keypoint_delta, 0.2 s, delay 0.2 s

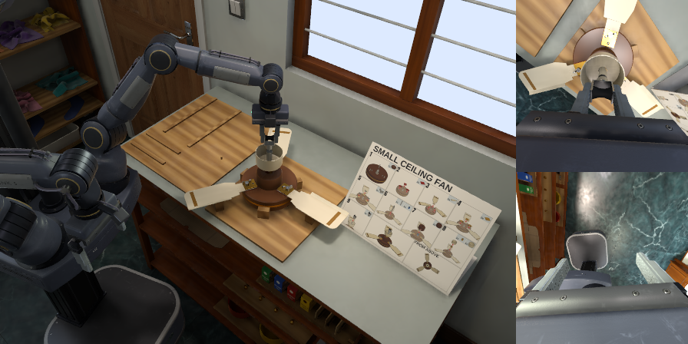R -345 801 603, 0 100 0, -39 0 -92, 110. L 29 931 1121, -2 100 -1, 100 1 -1, 34. Base. Camera 1201, -1 69 72, 100 1 0

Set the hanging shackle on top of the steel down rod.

R500500500500500500500500500 L499506500469499500536500499 B500500500
